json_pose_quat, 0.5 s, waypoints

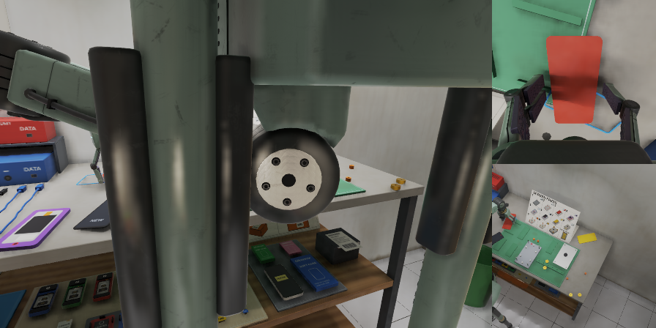R 770 247 32, 7 -10 -99, -26 96 -12, 88. Base. Camera -58 154 284, 90 -33 -28, -34 -94 1
{"arm": {"position": [0.770, 0.247, 0.032], "rotation": [0.030, -0.134, 0.989, -0.056], "gripper": 0.088}, "base": [0.000, 0.000, 0.000]}

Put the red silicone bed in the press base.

{"arm": {"position": [0.770, 0.247, 0.026], "rotation": [0.028, -0.134, 0.989, -0.061], "gripper": 0.070}}
